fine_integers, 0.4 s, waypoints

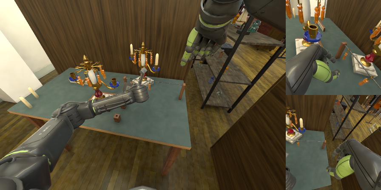R 463 -54 422, 13 22 -97, 87 -50 0, 19, tips 15 23 124, 15 71 126, 6 43 74, -10 40 66, -22 39 59. L 617 178 152, 76 -12 -64, -16 -99 0, 13, tips 15 -27 124, 16 -67 126, 6 -44 75, -10 -40 67, -21 -39 60. Base. Head 12 42. Camera 105 17 572, 73 15 -67, 21 -98 0
46270,-5374,42158,-25913,-14984,-3418,1911,1519,2302,12406,1525,7093,12590,613,4334,7412,-1001,4018,6612,-2153,3890,5944,61676,17769,15216,27782,-2170,13017,1273,1542,-2749,12408,1560,-6657,12587,629,-4387,7472,-970,-4001,6660,-2081,-3877,5961,0,0,0,2073,7314

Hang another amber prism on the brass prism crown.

46271,-5352,42164,-25908,-14984,-3416,1878,1533,2305,12407,1515,7050,12587,602,4380,7382,-1011,4024,6523,-2162,3915,5891,66903,21990,10277,27747,1541,15783,1297,1547,-2663,12430,1550,-6662,12588,625,-4402,7479,-988,-4002,6601,-2130,-3881,5969,-4,2,-1,2071,7314
